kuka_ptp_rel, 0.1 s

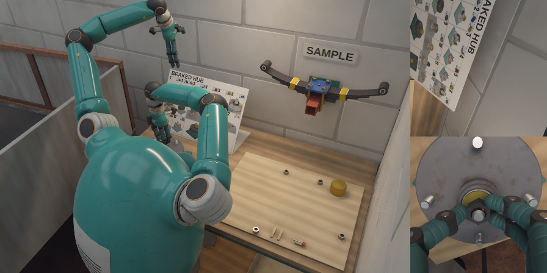R joints 121 -7 -82 66 -70 80 15, 281 256 146, 1 0 -100, -18 -98 0, 19, tips 0 -20 145, 12 14 146, -12 18 146. L joints 149 80 -118 88 -72 79 57, 518 355 438, 48 10 -87, 76 44 47, 126, tips 0 86 138, 12 -85 140, -12 -86 139. Torso joints 485. Base. Camera -404 -648 1010, 57 55 -61, 67 -74 -4

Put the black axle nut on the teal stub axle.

R: GRIP(28.1)
R: SET_thumb({thumb_x 0.0, thumb_y -3.5, thumb_z 0.1})
R: SET_index({index_x 0.0, index_y 4.4, index_z 0.0})
R: SET_middle({middle_x 0.0, middle_y 3.6, middle_z 0.1})
